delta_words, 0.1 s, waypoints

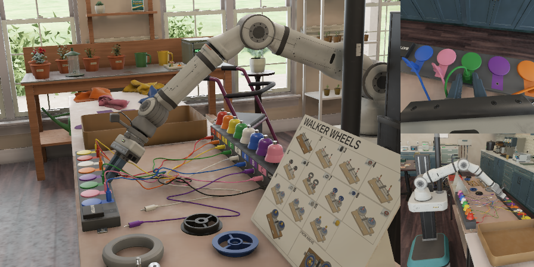R -281 455 1288, -60 72 -36, -52 0 85, 21. Base. Camera 1302, -1 26 97, 100 4 0

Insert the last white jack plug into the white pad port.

R right 2 up 2 tipaway 0 B500500500
